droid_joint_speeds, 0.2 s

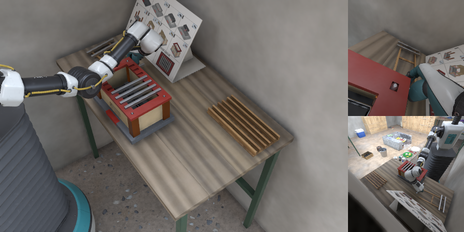R joints 55 19 51 49 -96 -59, 604 -299 48, -13 9 -99, 55 83 0, 4, tips 14 36 125, 25 55 126, 6 56 125, -10 43 55, -22 42 50. Torso joints 311. Base. Camera -384 -939 1071, 60 27 -76, 41 -91 0

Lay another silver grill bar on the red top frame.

[0.01, 0.03, 0.24, 0.04, -0.18, 0.18, 1.00, 0.000, 0.000, 0.000, 0.000, 0.000, 0.000, 0.000, 0.000, 0.000, 0.000, 0.000, 0.000, 0.000, 0.000, 0.000, 0.000, 0.000, 0.000, 0.00]
